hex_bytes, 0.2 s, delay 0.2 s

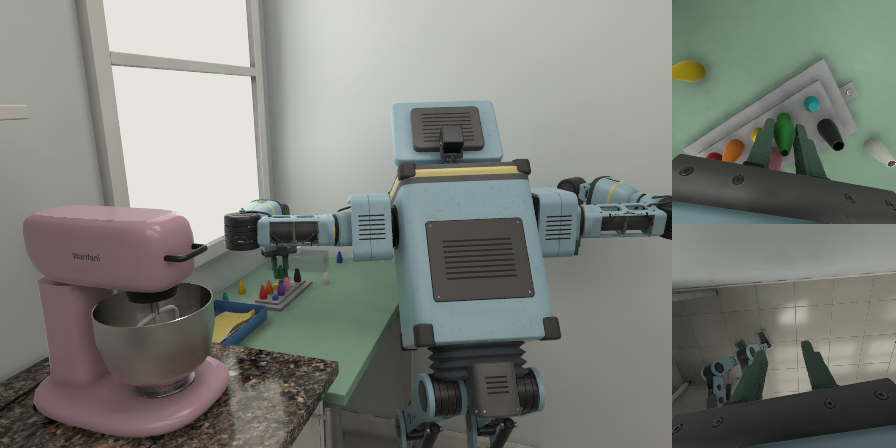R 745 493 1540, 0 100 0, 98 0 -19, 42. L -203 553 1562, 1 100 0, 91 -1 41, 24. Base. Camera 609, -1 24 97, 100 3 0

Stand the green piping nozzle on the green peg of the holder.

8008008008008008009D97FF800851800800800D1C800800800
